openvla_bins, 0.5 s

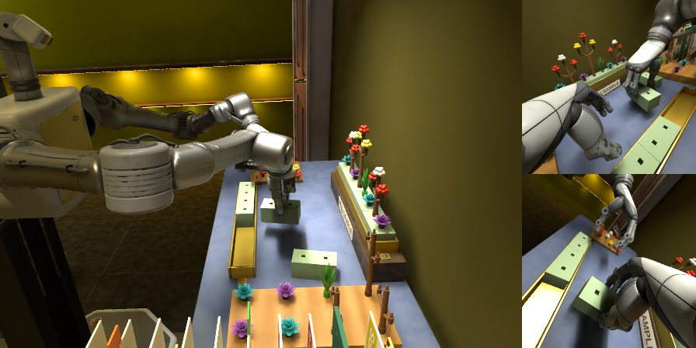R 54 82 1017, 8 89 44, 22 -45 87, 46, tips 13 19 134, 25 81 135, 7 81 135, -11 46 60. L 10 -15 1160, -5 100 1, -91 -4 41, 62, tips 12 -12 134, 25 -89 136, 7 -90 135, -11 -44 71. Base. Camera 586, -5 -91 -42

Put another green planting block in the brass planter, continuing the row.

107 122 118 137 192 153 77 128 128 128 128 128 128 128 128 128 128 128 128 128 128 128 128 128 128 152 128 128 128 128 128 128 128 128 128 128 128 128 128 128 128
